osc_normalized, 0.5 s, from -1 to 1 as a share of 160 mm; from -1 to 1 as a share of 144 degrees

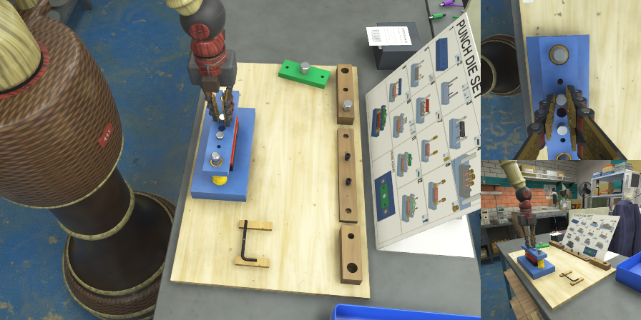R 459 106 1009, 3 2 -100, 98 18 3, 16. Base. Camera 713 -472 1774, -19 51 -84, 96 28 -5

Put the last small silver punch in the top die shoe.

[0.015, 0.002, 0.022, 0.001, 0.000, 0.000, 0.58, 0.000, 0.000, 0.000]
